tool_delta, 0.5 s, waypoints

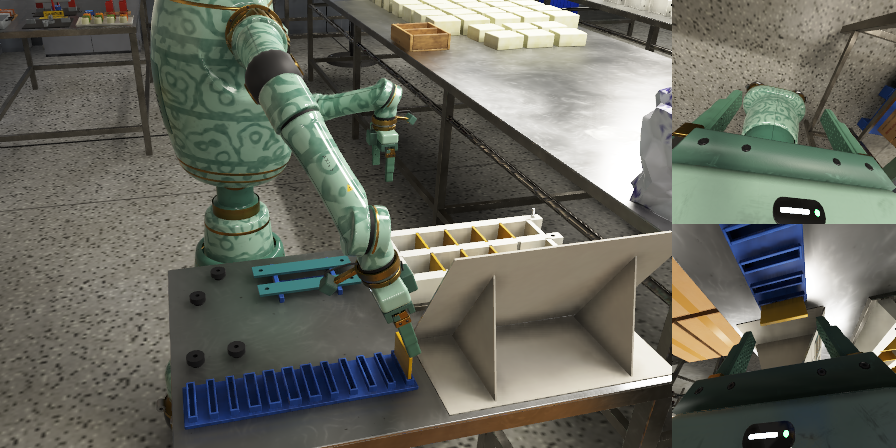R 114 652 849, 33 94 8, -24 1 97, 86. L 133 708 1655, 0 100 0, 24 0 -97, 110. Base. Camera 1545, 0 47 88, 100 -1 0

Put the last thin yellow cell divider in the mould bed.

R511500543 L500500500 B500500500
